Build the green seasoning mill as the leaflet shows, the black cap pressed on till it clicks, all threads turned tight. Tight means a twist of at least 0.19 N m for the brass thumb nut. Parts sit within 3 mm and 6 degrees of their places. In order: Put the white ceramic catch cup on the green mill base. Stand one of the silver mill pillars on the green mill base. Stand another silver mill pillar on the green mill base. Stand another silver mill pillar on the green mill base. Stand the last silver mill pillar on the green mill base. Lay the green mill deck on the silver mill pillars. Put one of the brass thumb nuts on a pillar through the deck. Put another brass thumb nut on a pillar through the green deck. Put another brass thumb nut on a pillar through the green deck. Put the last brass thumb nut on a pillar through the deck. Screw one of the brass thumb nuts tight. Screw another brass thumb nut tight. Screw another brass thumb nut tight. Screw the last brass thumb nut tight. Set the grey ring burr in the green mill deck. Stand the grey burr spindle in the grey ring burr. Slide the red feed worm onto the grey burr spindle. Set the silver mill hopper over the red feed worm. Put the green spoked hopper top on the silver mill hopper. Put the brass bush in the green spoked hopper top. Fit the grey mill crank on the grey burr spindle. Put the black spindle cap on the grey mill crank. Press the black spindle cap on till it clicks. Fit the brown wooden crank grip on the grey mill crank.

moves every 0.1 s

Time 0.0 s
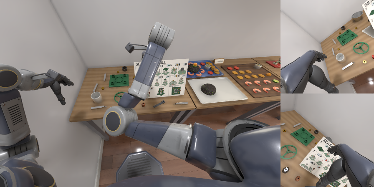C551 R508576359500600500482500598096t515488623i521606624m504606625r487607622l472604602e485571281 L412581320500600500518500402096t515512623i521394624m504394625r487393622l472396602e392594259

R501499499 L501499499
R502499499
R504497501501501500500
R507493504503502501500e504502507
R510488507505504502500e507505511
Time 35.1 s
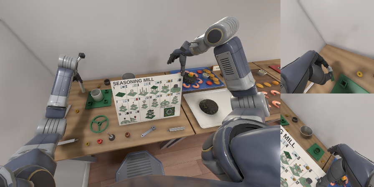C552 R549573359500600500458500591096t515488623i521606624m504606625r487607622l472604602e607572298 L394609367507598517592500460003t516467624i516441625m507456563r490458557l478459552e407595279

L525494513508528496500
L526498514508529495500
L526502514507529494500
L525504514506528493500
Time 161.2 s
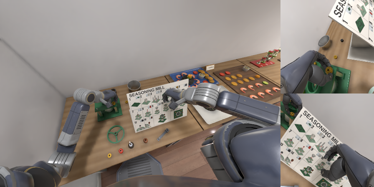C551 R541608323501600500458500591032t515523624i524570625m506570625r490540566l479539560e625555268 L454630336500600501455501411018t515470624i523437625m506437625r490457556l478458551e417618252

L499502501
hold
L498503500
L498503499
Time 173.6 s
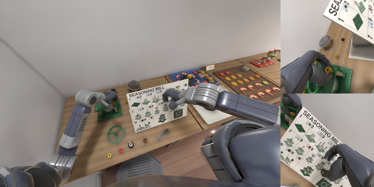C551 R541608323501600500458500591032t515523624i524570625m506570625r490540566l479539560e625555268 L454631336495600505455502411017t515469624i524437625m506437625r490457556l478458551e418619250

L500503498
L500501498
L500499499
L500498499
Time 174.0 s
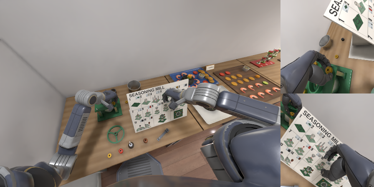C551 R541608323501600500458500591032t515523624i524570625m506570625r490540566l479539560e625555268 L454630336495600505455502411017t515470624i524437625m506437625r490457556l478458551e418619250

L500497498
L500496498t501487496i499508498m501505499
hold
hold
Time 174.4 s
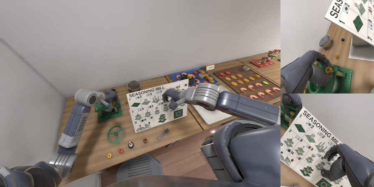C551 R541608322501600500458500591032t515523624i524570625m506570625r490540566l479539560e625555267 L454629336495600505455502411018t515469624i524437625m506437625r490457556l478458551e418619250

L499499499
hold
hold
hold
L499500498502500501500
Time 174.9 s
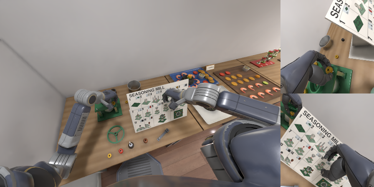C551 R541608322501600500458500591032t515523624i524570625m506570625r490540566l479539560e625555267 L454629336495600505455502411018t515469624i524437625m507436626r490457556l478458551e418618250

L499500498504500502500
L500500498504500502500
L500500497503500502500
L499503498502500501500
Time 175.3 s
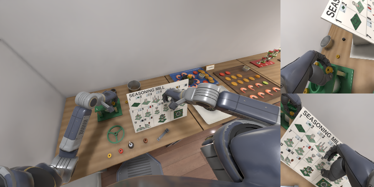C551 R541608323501600500458500591032t515523624i524570625m506570625r490540566l479539560e625555267 L454629335491599510455505411018t515469624i524437625m507436626r490457556l478458551e420620248

L499506499
L500506499
L500506498e500501497
Le499500498
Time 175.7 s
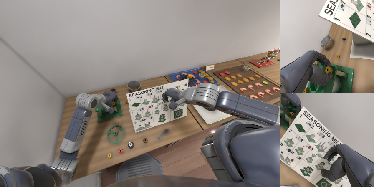C551 R541608323501600500458500591032t515523624i524570625m506570625r490540566l479539560e625555268 L454631336491599511455506411017t514469624i524438625m507436626r490457556l478458551e420621246

hold
Lt503488497
hold
hold
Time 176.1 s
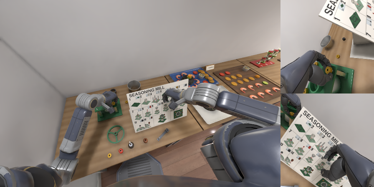C551 R541608323501600500458500591032t515523624i524570625m506570625r490540566l479539560e624555268 L454631336492599511455506411017t514469624i524438625m507436626r490457556l478458551e420621246

L500504499
L500502499
L499502500
hold
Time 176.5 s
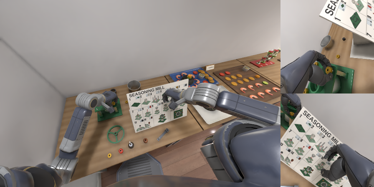C551 R541608323501600500458500591032t515523624i524570625m506570625r490540566l479539560e625555268 L454630336492599511455506411017t515470624i524438625m507437626r490457556l478458551e420620247

hold
L498503499
L498503498
hold
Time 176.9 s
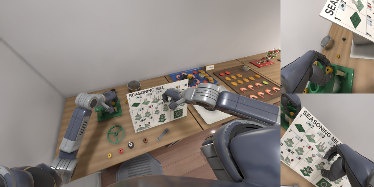C551 R541608323501600500458500591032t515523624i524570625m506570625r490540566l479539560e624555268 L453630336492599511455506411017t515470624i524438625m507437626r490457556l478458551e420620246

L499503497
hold
L500503497t504488496i498508497m499506497
hold
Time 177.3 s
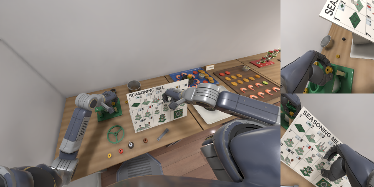C551 R541608323501600500458500591032t515523624i524570625m506570625r490540566l479539560e625555268 L453630335492599511455506411017t515469624i524438625m506437625r490457556l478458551e420621246

L501503497
L501502498
L502502499
L502502500
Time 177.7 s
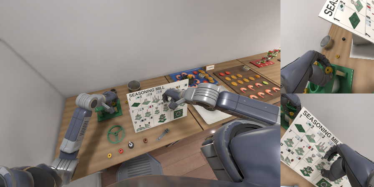C551 R541608323501600500458500591032t515523624i524570625m506570625r490540566l479539560e625555268 L454631335491599511455506411017t516470624i524438625m506438624r490457556l478458551e420621246

L501502500
L501502500t502487497m501504499
L500502500
L499502501
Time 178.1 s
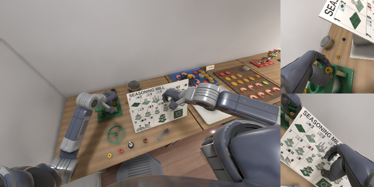C551 R541608323501600500458500591032t515523624i524570625m506570625r490540566l479539560e625555268 L454630336491599511455506411018t516470624i524438624m507437625r490457556l478458551e420620247

hold
L498502500
L498503499
L499503498
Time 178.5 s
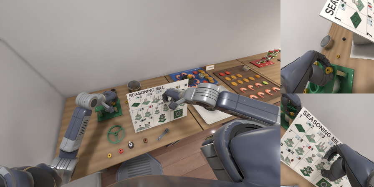C551 R541608323501600500458500591032t515523624i524570625m506570625r490540566l479539560e625555268 L453631336492599511455506411018t516470624i524438624m507437625r490457556l478458551e420620247

L500504498
L500505498
hold
hold
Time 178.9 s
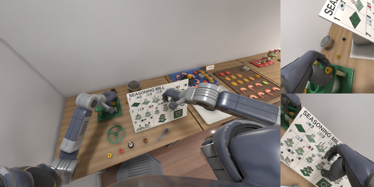C551 R541608323501600500458500591032t515523624i524570625m506570625r490540566l479539560e625555268 L454631336492599511455506411017t516470624i524438624m507437625r490457556l478458551e420621246

L500503499
L499502500
hold
L499502501
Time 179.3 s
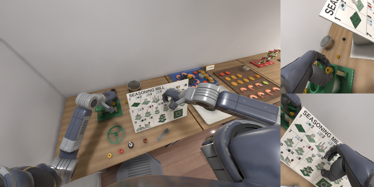C551 R541608323501600500458500591032t515523624i524570625m506570625r490540566l479539560e625555268 L453631336492599511455506411018t516470624i524438624m507437625r490457556l478458551e420620247

L498502500
Lt501486496i499506498
L498503498
L498503497
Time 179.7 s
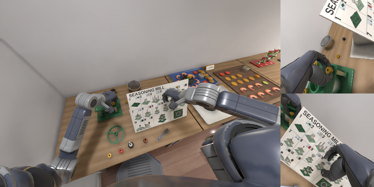C551 R541608323501600500458500591032t515523624i524570625m506570625r490540566l479539560e624555268 L453631336492599511455506411018t516470624i524438624m507437625r490457556l478458551e420620247

L498502497
L499502497
L500502497
L500502496
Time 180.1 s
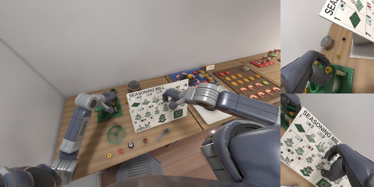C551 R541608323501600500458500591032t515523624i524570625m506570625r490540566l479539560e625555268 L453631335492599511455506411017t515469624i524437624m507437625r490457556l478458551e420621246

L501502497t501488497i498508498m499506498
L502502498
L503502498
L502502499
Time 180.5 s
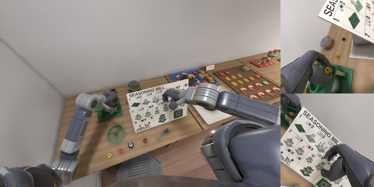C551 R541608323501600500458500591032t515523624i524570625m506570625r490540566l479539560e625555268 L454631335491599511455506411017t514470624i523438625m506437625r490457556l478458551e421621246

L502503500
L502502501
L501502501
L500503501
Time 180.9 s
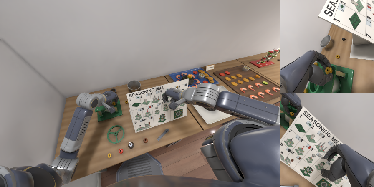C551 R541608323501600500458500591032t515523624i524570625m506570625r490540566l479539560e625555268 L454631336491599511455506411017t514470624i523438625m506437625r490457556l478458551e420621247

L499502501
L498502501
hold
L497503500
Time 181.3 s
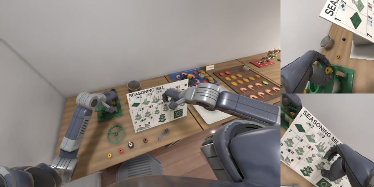C551 R541608323501600500458500591032t515523624i524570625m506570625r490540566l479539560e625555268 L454631337492599511455506411017t515470624i523438625m506437625r490457556l478458551e420620247

L498503498
L499503497
L500504498
L500505498
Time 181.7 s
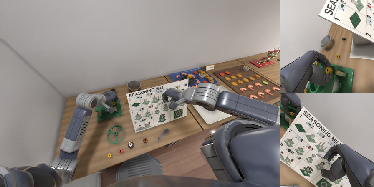C551 R541608323501600500458500591032t515523624i524570625m506570625r490540566l479539560e625555268 L454631336492599511455506411017t514470624i523438625m506437625r490457556l478458551e420621247

hold
hold
hold
L499503499
L499501499
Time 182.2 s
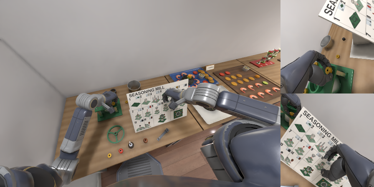C551 R541608323501600500458500591032t515523624i524570625m506570625r490540566l479539560e624555268 L454631336492599511455506411017t514470624i523438624m506437625r490457556l478458551e421621246

L500499499
L500498500
L500497500
L500496499
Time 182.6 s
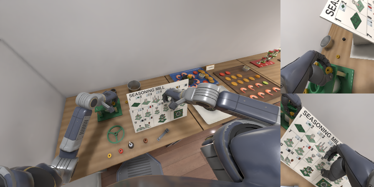C551 R541608323501600500458500591032t515523624i524570625m506570625r490540566l479539560e625555268 L454630336492599510455505411018t515470624i523438625m506437625r490457556l478458551e420620247

hold
hold
hold
hold
hold
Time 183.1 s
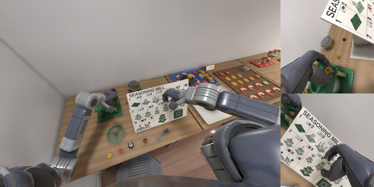C551 R541608323501600500458500591032t515523624i524570625m506570625r490540566l479539560e625555267 L454629336492599510455505411018t515470624i523438625m506437625r490457556l478458551e420620247

L500500499502500501500
L500500499503499503500
L501500498504499503500
L502500498504500503500
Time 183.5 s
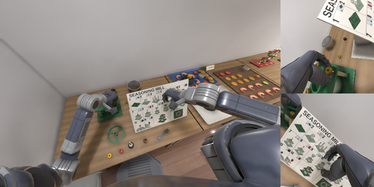C551 R541608322501600500458500591032t515523624i524570625m506570625r490540566l479539560e625555267 L454630336488598515456508411018t515470624i523438625m506437625r490457556l478458551e421621246

L501503499
L500506499501500501500
L499506499e500501497
L499505499
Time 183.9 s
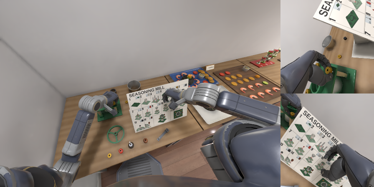C551 R541608323501600500458500591032t515523624i524570625m506570625r490540566l479539560e624555268 L454630336486598517455509411017t514470624i523438625m506437625r490457556l478458551e422622244

L499505499
hold
L499505499
hold
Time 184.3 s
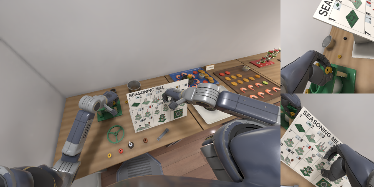C551 R541608323501600500458500591032t515523624i524570625m506570625r490540566l479539560e624555268 L454631336486598517455509411017t514470624i523438625m506437625r490457556l478458551e422622244

hold
L499503499
L499502500
hold
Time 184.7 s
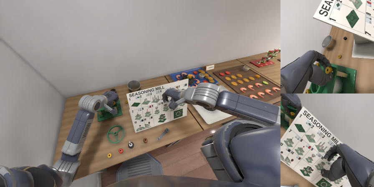C551 R541608323501600500458500591032t515523624i524570625m506570625r490540566l479539560e624555268 L454630337486598517455509411017t514470624i523438625m506437625r490457556l478458551e422622245

L498502500
hold
L498502499
hold
L498503498
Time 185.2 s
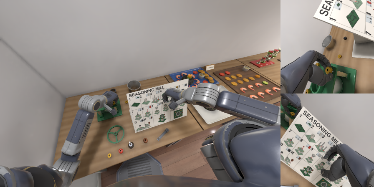C551 R541608323501600500458500591032t515523624i524570625m506570625r490540566l479539560e624555268 L454630336486598516455509411017t515470624i523438625m506437625r490457556l478458551e422622245

L498502497
L499502497
hold
L500502497
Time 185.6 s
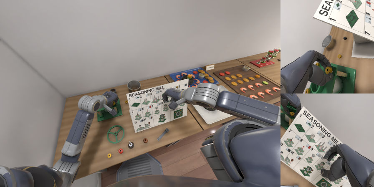C551 R541608323501600500458500591032t515523624i524570625m506570625r490540566l479539560e624555268 L454630336486598517455509411017t515470624i523438625m506437625r490457556l478458551e422622244

L501502498
hold
L501502499
L501502500
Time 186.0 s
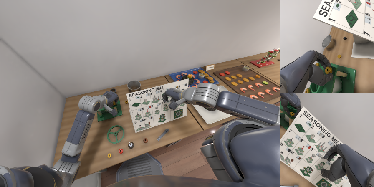C551 R541608323501600500458500591032t515523624i524570625m506570625r490540566l479539560e625555268 L454630336486598517455509411017t514470624i523438625m506437625r490457556l478458551e423622244

L501502501
Lt503487497i499506498
L500502501
L499502501
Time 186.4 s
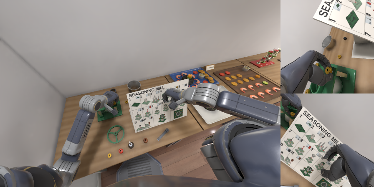C551 R541608323501600500458500591032t515523624i524570625m506570625r490540566l479539560e625555268 L455630337486598516455509411017t514470624i523438625m506437625r490457556l478458551e422621245

L498503500
L497503500
L498503499
L499504498
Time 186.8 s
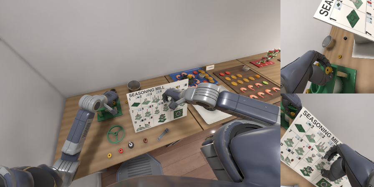C551 R541608323501600500458500591032t515523624i524570625m506570625r490540566l479539560e624555268 L454630337486598517455509411017t515470624i523438625m506437625r490457556l478458551e422621245

hold
L499505498
hold
hold
